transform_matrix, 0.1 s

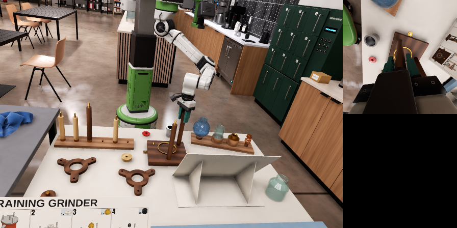R 830 -24 210, 0 0 -100, 97 23 0, 35. Base. Camera 1796 -603 818, -79 41 -47, 39 91 15
matrix: -0.231 0.973 -0.003 0.830 0.973 0.231 -0.004 -0.024 -0.003 -0.004 -1.000 0.210; gripper: 0.035
base: 0.000 0.000 0.000

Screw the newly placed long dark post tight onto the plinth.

matrix: -0.230 0.973 -0.003 0.830 0.973 0.230 -0.004 -0.024 -0.003 -0.004 -1.000 0.210; gripper: 0.000
